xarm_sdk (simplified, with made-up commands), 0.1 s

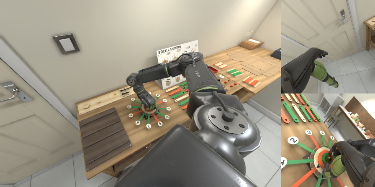R 343 -351 32, -1 0 -100, -97 -22 1, 19, tips 17 23 107, 17 71 108, 6 43 74, -10 40 66, -21 39 59. L 325 494 344, 0 0 -100, -100 0 0, 96, tips 15 12 123, 21 -106 124, 4 -106 125, -13 -107 122, -28 -104 102. Base. Head -41 48. Camera 81 -51 605, 50 -44 -74, -66 -75 0
right.set_servo_cartesian([342.7, -351.4, 32.0, 179.6, 0.0, -77.1])
right.set_gripper_position(169)
right.move_thumb(16.7, 23.0, 106.6)
right.move_index(16.8, 70.7, 107.6)
right.move_middle(6.4, 43.4, 74.3)
right.move_ring(-10.3, 40.3, 65.9)
right.move_little(-21.2, 39.1, 59.4)
left.set_servo_cartesian([324.8, 493.5, 343.6, 179.9, -0.1, -90.1])
left.set_gripper_position(850)
left.move_thumb(15.0, 12.0, 123.1)
left.move_index(21.1, -105.6, 124.2)
left.move_middle(4.0, -106.2, 125.3)
left.move_ring(-12.6, -106.9, 121.5)
left.move_little(-28.2, -104.4, 102.2)
base.move(0.0, 0.0, 0.0)
head.move(-41.1, 47.9)

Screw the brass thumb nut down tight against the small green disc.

right.set_servo_cartesian([342.7, -351.0, 32.0, 179.6, 0.1, -68.6])
right.set_gripper_position(103)
right.move_thumb(17.7, 27.9, 106.6)
right.move_index(17.8, 65.8, 107.6)
right.move_middle(6.4, 43.5, 73.9)
right.move_ring(-10.3, 40.3, 65.4)
right.move_little(-21.6, 38.8, 59.7)
left.set_servo_cartesian([324.7, 493.7, 343.7, 179.9, -0.1, -90.0])
